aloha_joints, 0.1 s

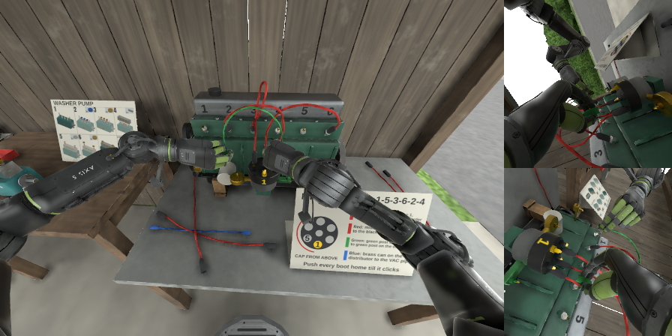R joints 51 35 -49 132 15 -71 -28, 521 -87 369, 92 -23 -32, 26 97 3, 8, tips 15 35 124, 24 57 125, 7 59 125, -10 43 56, -22 42 51. L joints 68 55 -64 104 -45 40 46, 519 77 369, 73 -62 -30, 64 77 -3, 8, tips 16 -33 124, 24 -57 126, 7 -56 125, -10 -43 56, -22 -42 51. Torso joints 397. Base. Head 0 41. Camera 109 -3 673, 75 0 -66, 0 -100 0
[1.193, 0.955, -1.116, 1.811, -0.781, 0.703, 0.802, 0.08, 0.016, -0.033, 0.124, 0.024, -0.057, 0.126, 0.007, -0.056, 0.125, -0.010, -0.043, 0.056, -0.022, -0.042, 0.051, 0.891, 0.611, -0.855, 2.299, 0.264, -1.234, -0.487, 0.08, 0.015, 0.035, 0.124, 0.024, 0.057, 0.125, 0.007, 0.059, 0.125, -0.010, 0.043, 0.056, -0.022, 0.042, 0.051, 0.397, 0.000, 0.000, 0.000, 0.000, 0.720]

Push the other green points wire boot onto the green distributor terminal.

[1.191, 0.956, -1.114, 1.810, -0.779, 0.704, 0.799, 0.00, 0.018, -0.055, 0.115, 0.021, -0.045, 0.121, 0.006, -0.045, 0.120, -0.010, -0.042, 0.057, -0.022, -0.042, 0.050, 0.892, 0.607, -0.857, 2.297, 0.262, -1.237, -0.487, 0.00, 0.018, 0.056, 0.116, 0.022, 0.047, 0.121, 0.006, 0.047, 0.119, -0.010, 0.043, 0.055, -0.021, 0.042, 0.051, 0.397, 0.003, -0.013, -0.051, 0.000, 0.721]
